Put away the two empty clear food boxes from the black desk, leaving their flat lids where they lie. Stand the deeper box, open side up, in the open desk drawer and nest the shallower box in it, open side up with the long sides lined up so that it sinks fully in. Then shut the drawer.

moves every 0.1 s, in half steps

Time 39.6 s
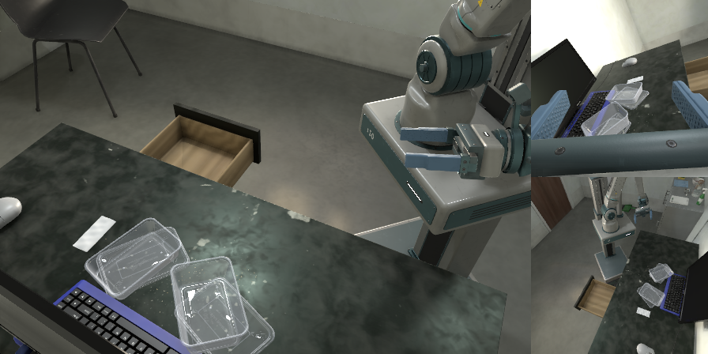C545 R552617377402509518520536591110e602532403

R500500500500500500460
R494504500503498495460
R487510497506496486460
R478516496508494477470
R473522493511492472500
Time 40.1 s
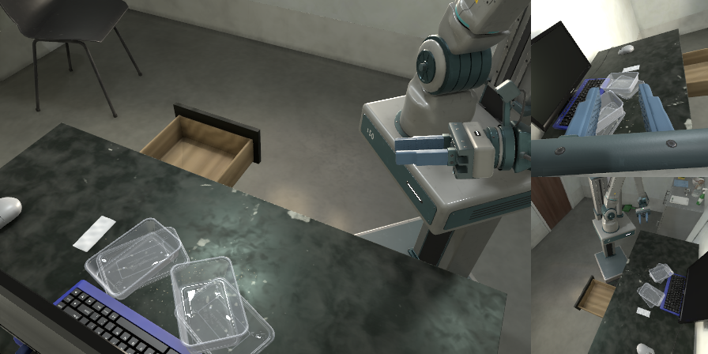C545 R548620377403520515521528594040e599530407

R471524492514492469500
R473524491514492467500
R473522493511490466500
R473522493513490465500
R469526492514486467500
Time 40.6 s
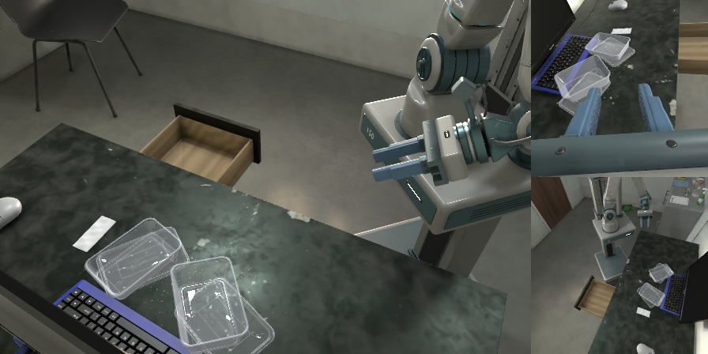C545 R540626375413547512518510598040e593527417

R461530488513480472500
R459530488511478474500
R461528488511478474500
R465526487511476474500
R466526489511476474500
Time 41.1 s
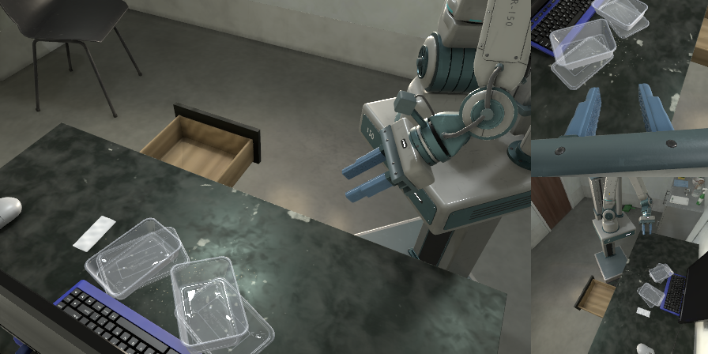C545 R530634371426567502498496600040e588525422

R466526489510474476500
R464524489509470481500
R463524487508468483500
R463524487508468483500
R465526487506468484500
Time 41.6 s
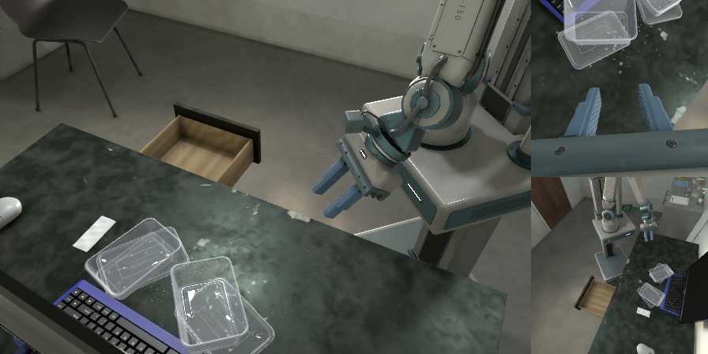C545 R520641368440579489469489594040e584526422

R466526489506468486500
R466524489505466488500
R465522487502464491500
R466520489501466496500
R468518490501468496500
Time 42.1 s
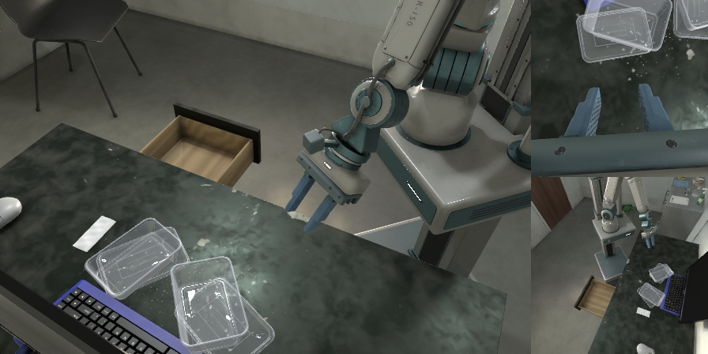C545 R510648365453585475440490579040e577528417

R474518489501470496500e467510486
R477516492501474496500e454508505
R480514495501478498500e443508520
R479512493499480498500e442508524
R481512493499480498500e442510529
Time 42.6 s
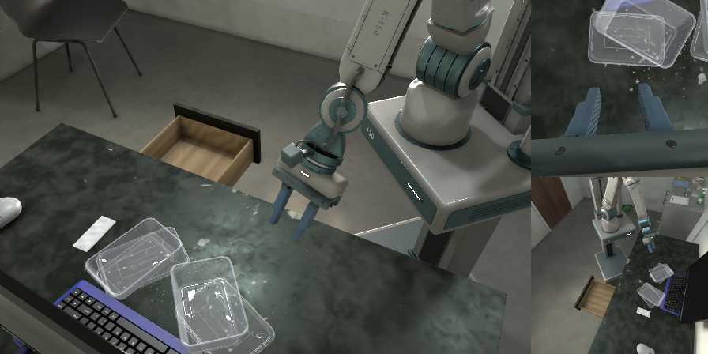C545 R504653363462586466423491563040e565530418

R483510492498480501500
R484508494499482502500
R484508496497482503500
R481512491496476501500
R471516492494470502500
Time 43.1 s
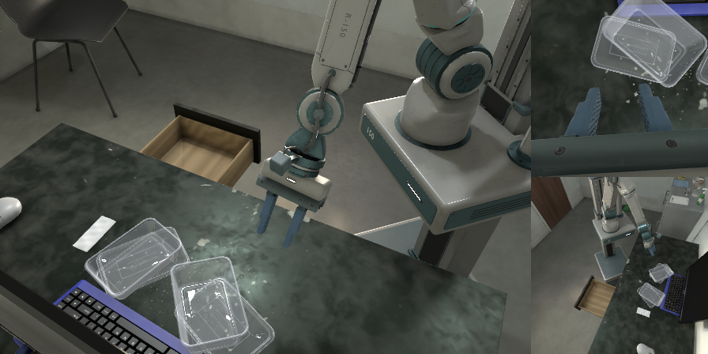C545 R499656362468585458412491547040e549534428

R468520488495466504500
R463522487495464505500
R465524487493464506500
R468522488493464506500
R471518492492466508500
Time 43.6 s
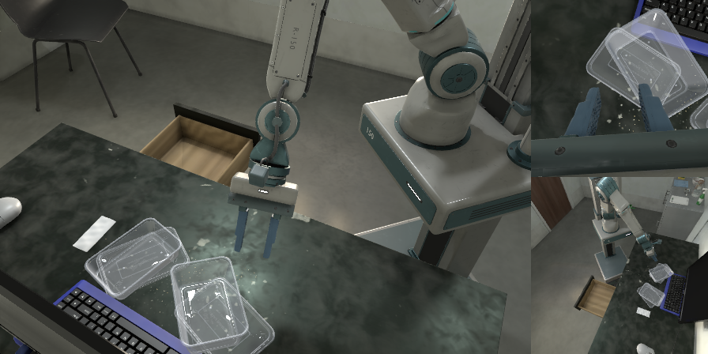C545 R490662359480581445402487516040e529546440

R476516490491466511500
R477516492489466511500e450554545
R477516492489466511500
R476516490489466511500
R476516490491468511500e467542515
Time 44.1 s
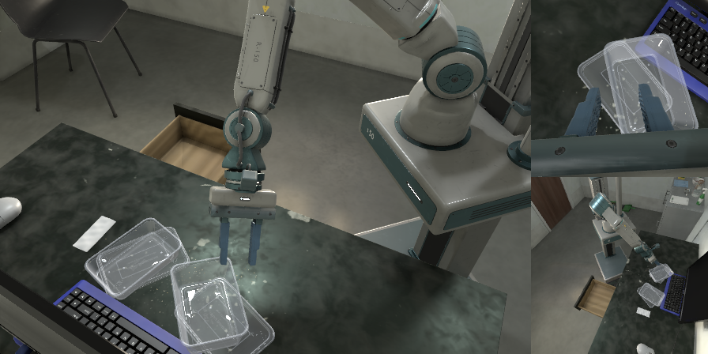C545 R484666357490575434403477489040e517560451

R479514493493474510500e476530504
R486510494494480508500e484522500
R491506498497488503500
hold
hold
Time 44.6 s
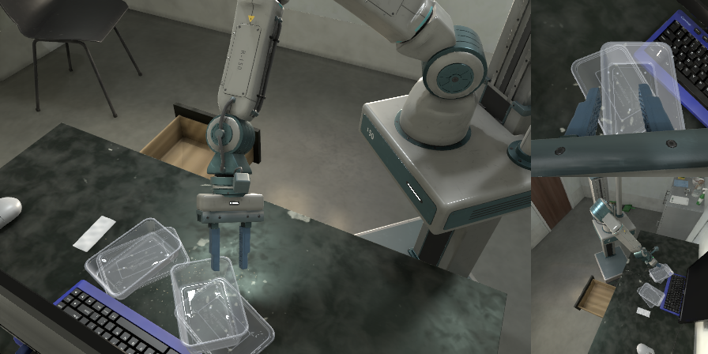C545 R480668356497571430408471475040e513565451

hold
R501502498500500500490
R505518488501500502500
R509538479
R511552474501500502500
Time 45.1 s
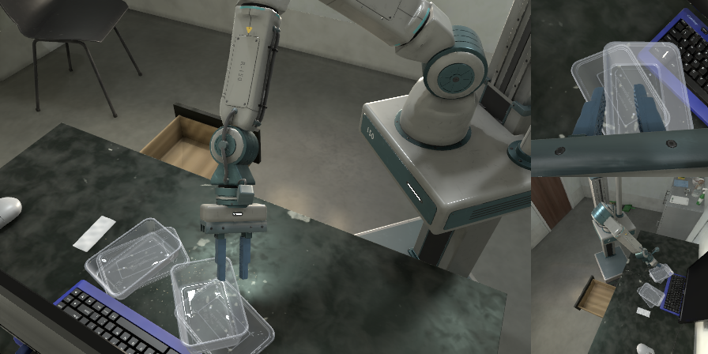C545 R482674352496572430408471475030e510568450

R511558472
R510552476501502502500
R507542481
R505534488
R504528491
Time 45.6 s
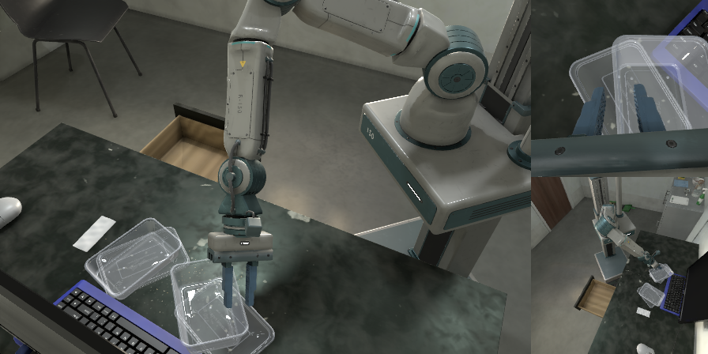C545 R484686347495572430408470475030e503582448

R500518494
hold
hold
R502498501500500500470
hold
R500500500
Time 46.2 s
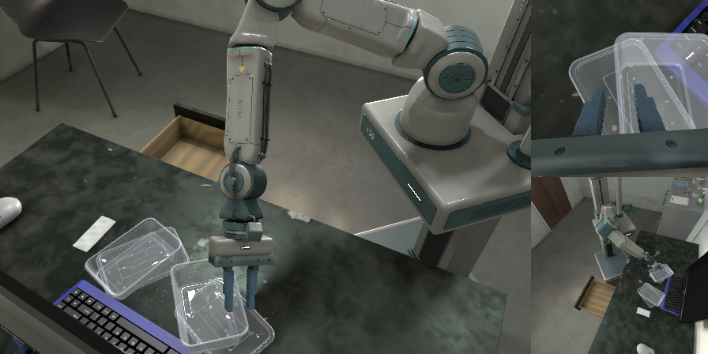C545 R484688346495572430408470476030e502584448

hold
hold
hold
R500496500
R500482500
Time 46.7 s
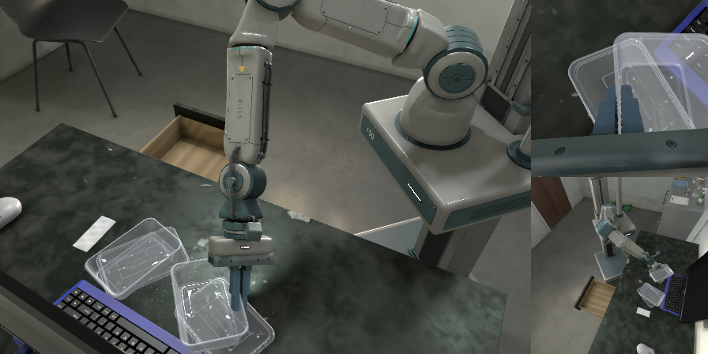C545 R484687346495572431408470476003e502584448

R501464502
R498448507
R495442512
R494448514
R495462514
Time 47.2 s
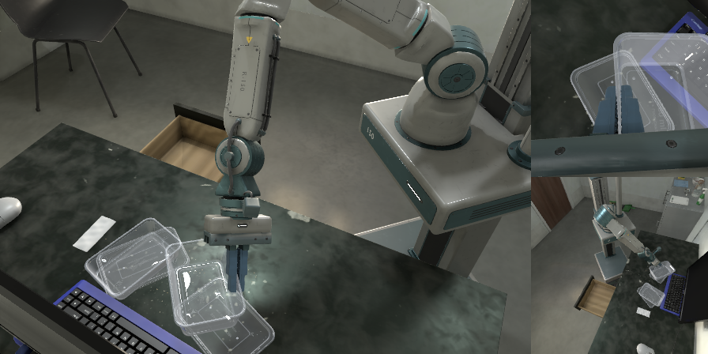C545 R483675349495572430408470475003e508571448

R496480509
hold
hold
hold
R491498521500508500500
R481496545500520500500
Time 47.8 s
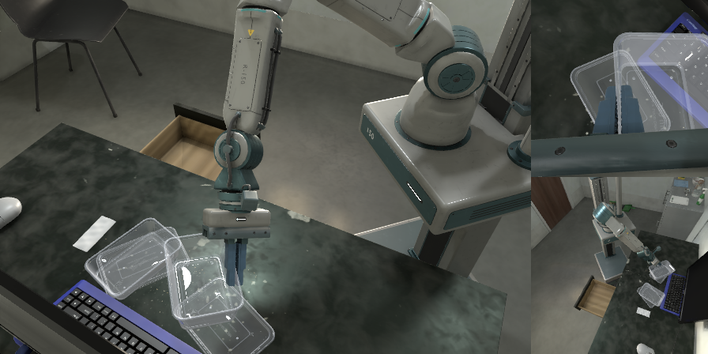C545 R482672350495572431408470476003e510568450

R472494564499528498500
R469496575499534496500
R468496577499536496500
R466496580498538499500
R468496577498538499500
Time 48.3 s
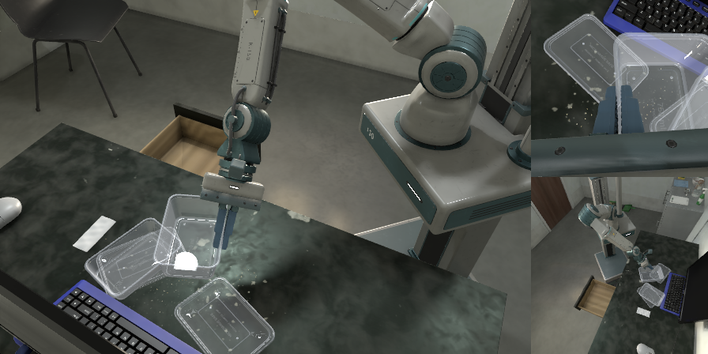C545 R474671371473571435404472508003e513571471

R467498576499538498500
R469498575499538498500
R470498573499536496500
R470498573499536496500
R470500571499538498500
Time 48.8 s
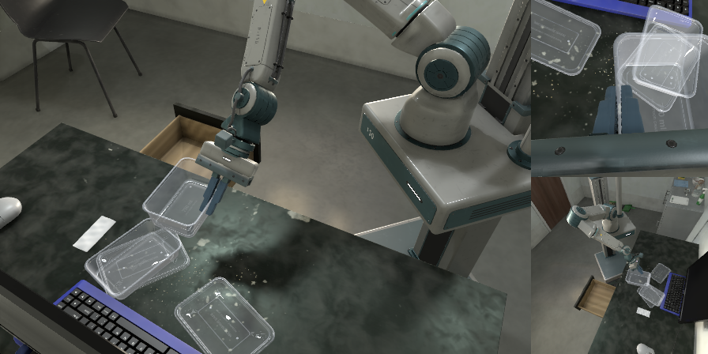C545 R466670392455572447412475541003e519576488

R468500573499538498500
R468500579499536498500
R465498591499536498500
R462500602499536498500e533504545
R461502606499538498500e532506541
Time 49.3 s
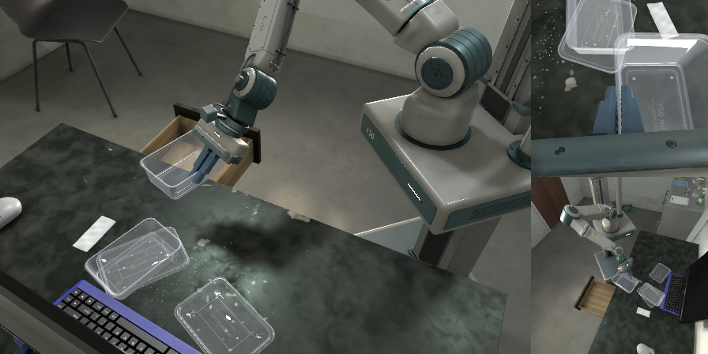C545 R457670416440572465431477569003e527578499

R462504602499538498500e528504534
R465504597499538498500e524504527
R466504595499538498500e520504521
R469506590499538496500e515504517
R468506588499538496500e510506514
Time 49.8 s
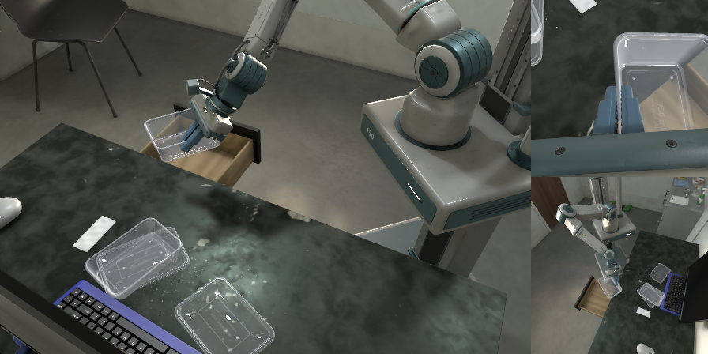C545 R448671443433573486460480589003e533579506

R472508585499538498500
R472512580499538498500
R476518571499536498500
R480528562499534498500e489528505
R484548554499524498500e487548512
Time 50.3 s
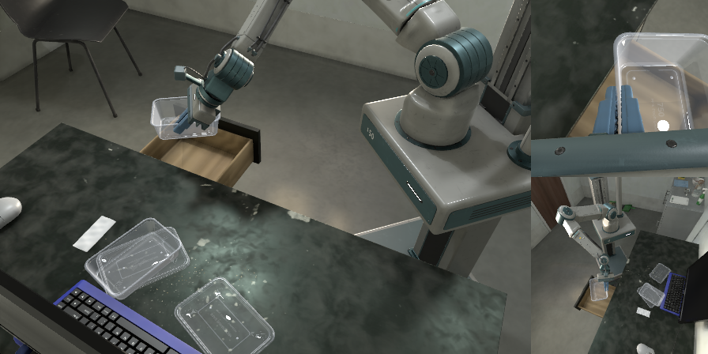C545 R441676464434575508492482598003e533583509

R486566545500512500500e488558518
R491564527502504499500e487556512
R496550509
R499526502
hold
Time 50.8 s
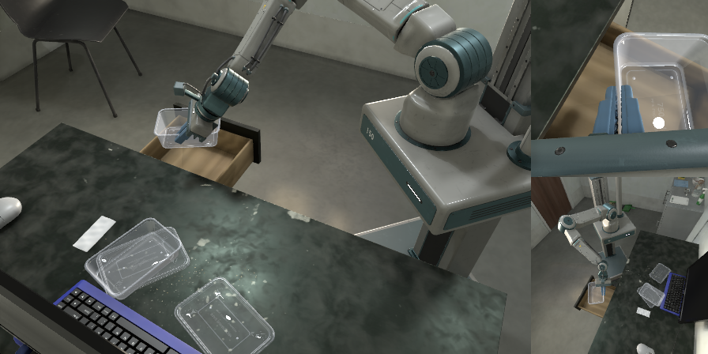C545 R439689470435575512497482598003e530595511

R502500499
hold
hold
hold
R500522500
R498546501
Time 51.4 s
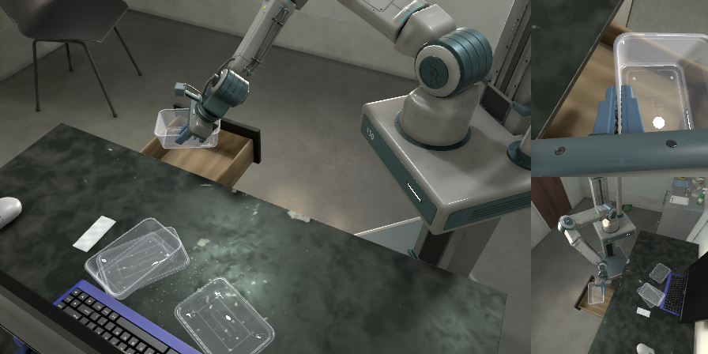C545 R439690470435575512497482598003e529596511

R496570501e487562506
R496582501499500502500e490580509
R498588501e491580505
R498582501e489572497
R498562501e493558498
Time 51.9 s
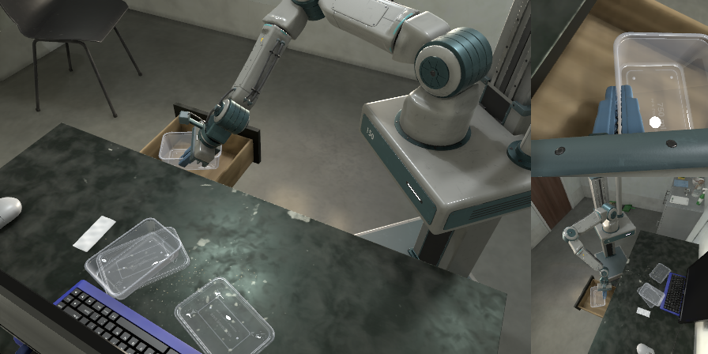C545 R438713471435575512497482598003e526615512

R500544500
R502532499
R500520500500500500520
R500512500
hold
